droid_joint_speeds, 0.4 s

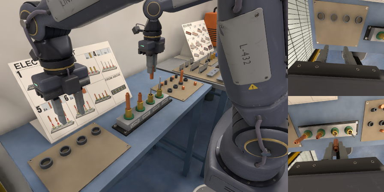R joints -36 43 -1 76 -16 74 42, 470 42 189, 0 -1 -100, 0 -100 1, 15. L joints 19 18 0 86 -20 71 -13, 449 412 184, 0 0 -100, 0 -100 0, 42. Torso joints 528. Base. Camera 73 574 448, 55 -67 -50, -77 -64 0

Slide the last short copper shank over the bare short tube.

[0.00, 0.04, 0.00, 0.01, 0.00, -0.05, 0.02, 1.00, 0.00, 0.00, 0.00, 0.00, 0.00, 0.00, 0.00, 0.62, 0.000, 0.000, 0.000, 0.000]
